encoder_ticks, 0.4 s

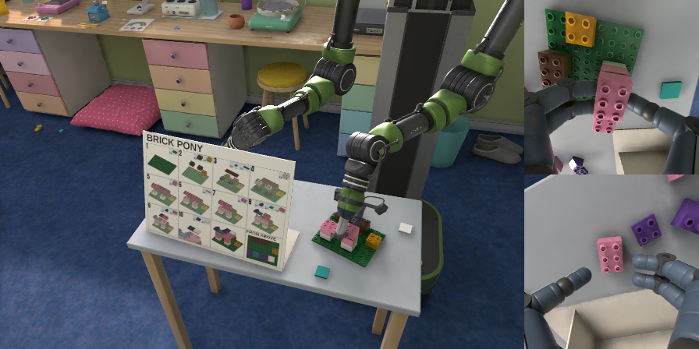R joints 28 2 91 -39 -84 -101, 410 -477 47, 0 0 -100, 28 96 0, 42, tips 0 -30 130, 12 29 130, -12 29 131. L joints -41 21 68 -21 -54 -147, 537 -128 63, 0 1 -100, 97 -25 0, 27, tips 0 22 128, 12 -21 129, -12 -23 129. Torso joints 644. Base. Camera 1244 -96 848, -72 -26 -65, -30 95 -5
2370,2071,3080,1603,1091,900,42,0,-30,130,12,29,130,-12,29,131,1587,2287,2825,1814,1429,372,27,0,22,128,12,-21,129,-12,-23,129,644,0,0,2048

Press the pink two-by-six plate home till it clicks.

2371,2075,3044,1602,1120,915,43,0,-31,130,12,29,131,-12,30,131,1586,2286,2827,1814,1426,371,28,0,23,128,12,-22,129,-12,-24,129,643,0,0,2048
